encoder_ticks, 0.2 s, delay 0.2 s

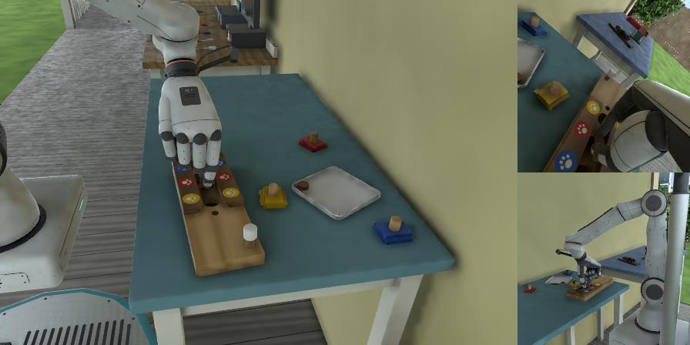R joints -19 -2 125 -63 84 95, 470 -4 50, 0 0 -100, 12 -99 0, 4, tips 21 48 176, 22 84 177, 10 63 89, -14 60 80, -31 59 72. Torso joints 373. Base. Camera 445 -684 489, 16 83 -54, 98 -18 3
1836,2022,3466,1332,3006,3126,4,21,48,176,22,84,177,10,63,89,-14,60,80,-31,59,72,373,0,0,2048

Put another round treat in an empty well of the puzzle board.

1837,2026,3467,1333,3000,3132,7,22,46,176,22,87,177,10,63,89,-14,60,79,-30,59,72,373,0,0,2048
